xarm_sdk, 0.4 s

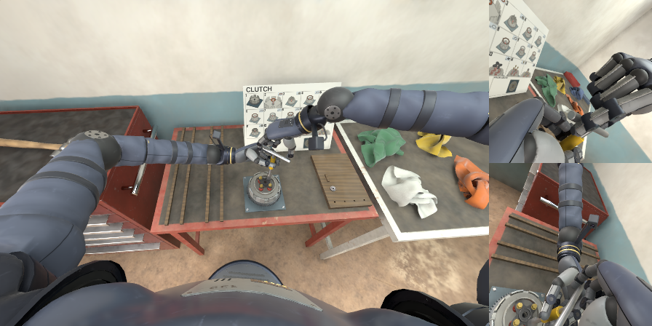R 473 -58 1044, 0 0 -100, 28 96 0, 48, tips 14 4 123, 15 89 124, 6 44 74, -10 41 66, -22 39 60. L 467 -64 1002, -58 -81 0, -81 58 0, 5, tips 15 -37 124, 21 -57 125, 4 -57 126, -9 -31 82, -21 -39 59. Base. Camera 123 6 1476, 58 5 -82, 8 -100 0
right.set_servo_cartesian([472.8, -58.4, 1043.6, -179.9, 0.0, 163.9])
right.set_gripper_position(421)
right.move_thumb(13.8, 3.9, 123.2)
right.move_index(15.2, 89.2, 124.1)
right.move_middle(6.1, 43.6, 74.2)
right.move_ring(-9.8, 40.6, 66.5)
right.move_little(-21.6, 38.8, 59.9)
left.set_servo_cartesian([467.2, -64.4, 1001.7, -124.4, -89.8, 178.8])
left.set_gripper_position(43)
left.move_thumb(15.3, -37.4, 123.9)
left.move_index(20.7, -57.3, 125.3)
left.move_middle(3.9, -57.1, 125.5)
left.move_ring(-8.6, -30.8, 82.1)
left.move_little(-20.8, -39.5, 59.0)
base.move(0.0, 0.0, 0.0)

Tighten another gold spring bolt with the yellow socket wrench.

right.set_servo_cartesian([473.0, -58.6, 1044.3, -180.2, -0.2, 161.1])
right.set_gripper_position(417)
right.move_thumb(14.1, 4.8, 123.4)
right.move_index(15.0, 89.1, 124.0)
right.move_middle(6.1, 43.4, 74.5)
right.move_ring(-9.8, 40.7, 66.6)
right.move_little(-21.4, 38.9, 59.8)
left.set_servo_cartesian([467.1, -64.4, 1002.1, -130.2, -89.8, 184.6])
left.set_gripper_position(33)
left.move_thumb(15.3, -38.1, 124.2)
left.move_index(20.4, -57.7, 125.9)
left.move_middle(3.8, -57.5, 125.4)
left.move_ring(-8.6, -30.9, 82.1)
left.move_little(-21.5, -39.4, 58.3)
base.move(0.2, 0.0, 0.0)
